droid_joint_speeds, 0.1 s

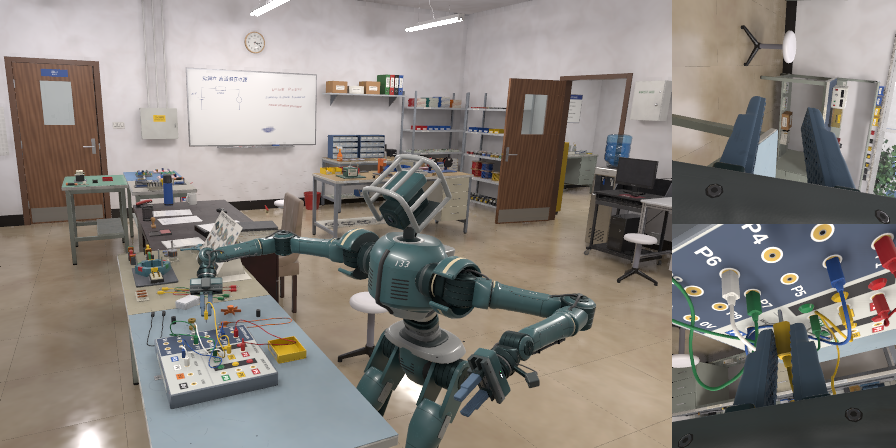R joints 82 72 -87 62 -50 75 100, 517 -477 132, 32 57 -76, -88 48 -1, 12. L joints 95 122 -97 126 -106 20 -92, 398 502 234, 93 1 -36, 34 -25 90, 30. Torso joints 354. Base. Camera 1229 1044 846, -63 -74 -23, -77 64 2

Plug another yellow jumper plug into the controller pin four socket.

[-0.19, -0.05, -0.02, -0.06, 0.09, -0.14, -0.16, 1.00, 0.00, 0.01, 0.00, 0.00, 0.01, 0.00, -0.01, 0.73, 0.000, 0.000, 0.000, 0.00]
